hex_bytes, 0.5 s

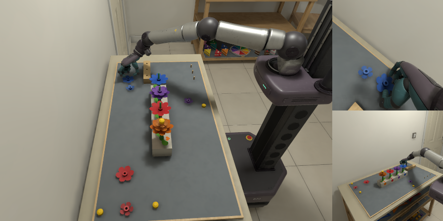R -193 787 1023, -4 98 -20, -95 -10 -29, 26, tips 16 18 107, 16 75 107, 6 43 74, -10 40 66, -21 39 59. Base. Camera 819, 1 72 70, 100 -2 0

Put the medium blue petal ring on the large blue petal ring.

7C87DD9287D97F3820B9B800800800800800800800800800800800800800800800800800800
